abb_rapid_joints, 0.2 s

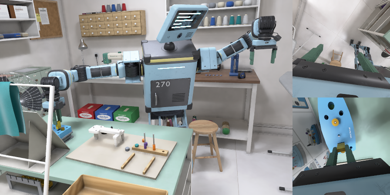R joints 88 87 -63 78 88 -94 106, 393 -662 995, 0 0 -100, -91 42 0, 25. L joints 39 112 9 107 120 -108 20, 315 485 1226, 0 0 -100, 0 -100 0, 110. Torso joints 452. Base. Camera 1521 -241 1460, -95 5 -31, 7 100 -5
T_ROB_R: MoveAbsJ [88.4,86.7,-63.2,77.7,87.7,-94.0,105.8], vmax, fine, tool0;
T_ROB_R: g_MoveTo 24.8;
T_ROB_L: MoveAbsJ [39.2,112.4,8.6,106.8,119.9,-108.2,20.0], vmax, fine, tool0;
T_ROB_L: g_MoveTo 110.0;
Set_torso [452.1];
Set_base [0.0,0.0,0.0];

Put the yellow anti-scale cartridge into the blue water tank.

T_ROB_R: MoveAbsJ [87.9,87.0,-63.4,78.5,87.9,-92.9,105.7], vmax, fine, tool0;
T_ROB_R: g_MoveTo 0.1;
